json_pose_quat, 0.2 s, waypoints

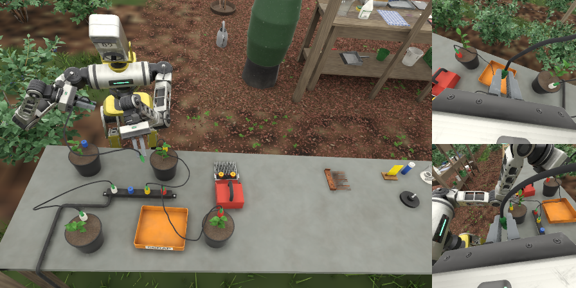R 351 -114 428, 12 90 -42, 99 -13 0, 12. L 620 66 388, 81 10 -58, 3 -99 -12, 12. Base. Camera 1342 114 1295, -61 22 -76, 24 97 9
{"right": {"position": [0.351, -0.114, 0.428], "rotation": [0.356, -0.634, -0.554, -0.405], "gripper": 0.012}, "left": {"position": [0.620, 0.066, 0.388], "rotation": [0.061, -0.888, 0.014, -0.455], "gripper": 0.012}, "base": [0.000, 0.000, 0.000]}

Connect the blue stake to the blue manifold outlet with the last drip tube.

{"right": {"position": [0.330, -0.159, 0.359], "rotation": [0.350, -0.644, -0.543, -0.410], "gripper": 0.000}, "left": {"position": [0.608, 0.030, 0.290], "rotation": [0.010, -0.889, 0.067, -0.452], "gripper": 0.000}}
